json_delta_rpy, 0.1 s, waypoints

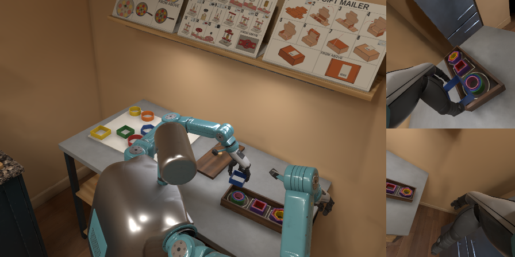R 436 -363 389, 0 0 -100, 100 0 0, 96, tips 15 -12 123, 21 106 124, 4 106 125. L 546 99 112, -1 1 -100, -59 81 2, 40, tips 15 -10 124, 15 -85 126, 7 -45 63. Base. Camera -190 -759 1110, 40 72 -56, 89 -45 6

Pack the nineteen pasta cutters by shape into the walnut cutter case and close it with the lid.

{"right": {"position": {"x": -0.1, "y": -0.1, "z": 0.2}, "rotation": {"roll": 0.0, "pitch": -0.2, "yaw": 0.1}}, "left": {"position": {"x": 19.0, "y": -78.5, "z": -0.1}, "rotation": {"roll": -0.4, "pitch": -0.6, "yaw": 2.3}, "grip": 0.26, "thumb": {"thumb_x": -0.2, "thumb_y": -10.1, "thumb_z": 0.1}, "index": {"index_x": 0.7, "index_y": 10.7, "index_z": -0.2}, "middle": {"middle_x": 0.0, "middle_y": 0.0, "middle_z": -0.1}}, "base": {"forward": 0.0, "left": -0.3, "turn_left": 0.0}}
